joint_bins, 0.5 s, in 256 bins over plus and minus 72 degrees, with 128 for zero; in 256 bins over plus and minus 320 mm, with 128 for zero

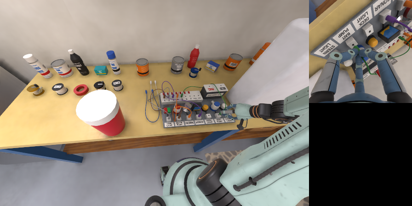R joints 58 21 128 60 46 -137, 324 -250 86, 50 28 -82, 71 41 57, 5, tips 0 -15 147, 7 0 143, -9 0 143. Torso joints 317. Base. Head -5 55. Camera 40 203 639, 57 -5 -82, -9 -100 0

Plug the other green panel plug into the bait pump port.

127 130 127 130 127 126 3 128 128 128 128 128 128 128 128 128 128 128 128 128 128 128
